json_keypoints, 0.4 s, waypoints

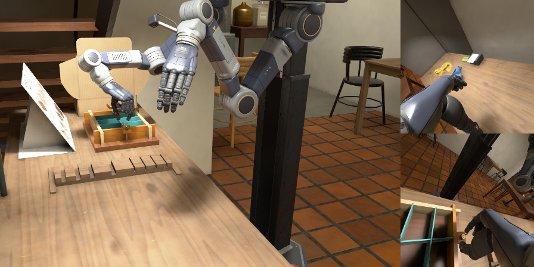R 434 -290 875, 1 0 -100, -70 71 0, 12, tips 15 27 124, 15 65 125, 6 44 74, -10 40 66, -22 39 59. L 553 197 1071, 9 -12 -99, -74 -67 2, 96, tips 15 12 123, 21 -106 124, 4 -106 125, -13 -107 122, -28 -104 102. Base. Camera 1083 1003 1328, -58 -74 -34, -79 61 3
{"right": {"points": [433.1, -290.7, 994.9, 445.0, -301.8, 874.9, 422.6, -278.9, 874.8], "thumb": [15.0, 27.2, 124.1], "index": [15.0, 64.8, 125.2], "middle": [6.1, 43.7, 74.0], "ring": [-9.5, 39.7, 66.3], "little": [-21.5, 39.1, 59.3]}, "left": {"points": [541.8, 211.7, 1189.5, 510.0, 157.6, 1071.9, 595.5, 235.9, 1069.9], "thumb": [15.1, 12.0, 123.1], "index": [21.1, -105.7, 124.2], "middle": [4.0, -106.2, 125.3], "ring": [-12.5, -106.9, 121.6], "little": [-28.1, -104.4, 102.2]}, "base": [0.0, 0.0, 0.000]}

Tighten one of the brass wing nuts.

{"right": {"points": [433.5, -277.1, 994.2, 446.4, -285.5, 874.2, 421.1, -268.0, 874.3], "thumb": [14.8, 27.3, 123.8], "index": [14.8, 64.9, 125.7], "middle": [6.0, 43.8, 74.0], "ring": [-9.5, 39.8, 65.8], "little": [-21.3, 38.9, 58.8]}, "left": {"points": [541.5, 211.9, 1189.8, 509.8, 157.7, 1072.2, 595.4, 236.0, 1070.2]}, "base": [-0.1, -0.1, 0.000]}
